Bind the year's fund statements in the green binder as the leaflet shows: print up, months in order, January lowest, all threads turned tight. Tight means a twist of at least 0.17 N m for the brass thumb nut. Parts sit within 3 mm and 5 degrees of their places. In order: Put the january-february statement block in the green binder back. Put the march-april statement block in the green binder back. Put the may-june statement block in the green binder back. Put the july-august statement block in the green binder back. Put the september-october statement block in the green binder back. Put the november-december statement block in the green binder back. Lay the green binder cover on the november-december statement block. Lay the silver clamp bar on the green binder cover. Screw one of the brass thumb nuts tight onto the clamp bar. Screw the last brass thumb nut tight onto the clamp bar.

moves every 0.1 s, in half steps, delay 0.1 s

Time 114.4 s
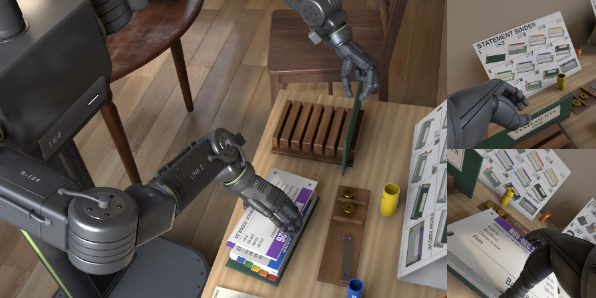C546 R500708405502600501590498456081t514481599i517596601m503595602r489594600l477588586e440637354 L551685465487592464406500533013t512473604i520448606m505447605r492466555l482467550e480623536

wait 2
R496506499501500496500 L496514501502500498500
R496512497503498494500t497504501i500490504r501495502 L494530503
R494518497503498494500e495510495 L494536503
R496518499e498508498 L496530501
R496518499e501510504 L496524501
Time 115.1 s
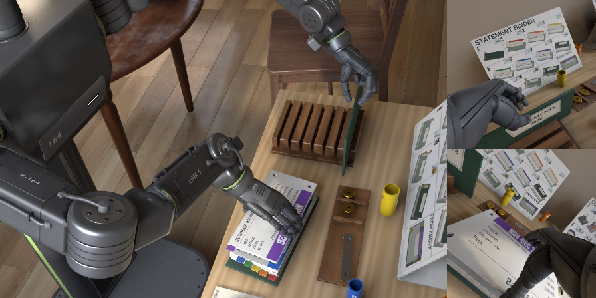C546 R500710404505600502590496456081t513481599i517596601m503595602r490594600l477588586e439638353 L550689465488593465406500533013t512473604i520448606m505447605r492466555l482467550e480624535

R496518501e501510504 L496520501
L496514501
hold
hold
hold
